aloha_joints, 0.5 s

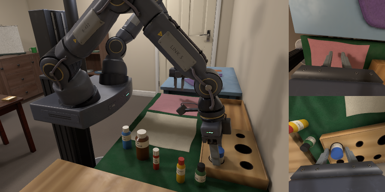R joints -9 56 -19 81 -9 32 12, 601 -219 52, 21 -2 -98, 11 99 0, 54. L joints 27 33 8 115 -45 34 -73, 392 324 58, 0 0 -100, 100 -2 0, 28. Torso joints 513. Base. Camera 559 -694 418, -33 87 -37, 94 34 -4
[0.467, 0.577, 0.140, 1.999, -0.786, 0.588, -1.273, 0.25, -0.158, 0.979, -0.335, 1.419, -0.164, 0.550, 0.204, 0.49, 0.513, 0.000, 0.000, 0.000]

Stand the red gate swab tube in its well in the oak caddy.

[0.467, 0.576, 0.140, 2.000, -0.786, 0.588, -1.273, 0.25, -0.194, 0.760, -0.357, 1.640, -0.201, 0.545, 0.162, 0.49, 0.513, 0.000, 0.000, 0.000]
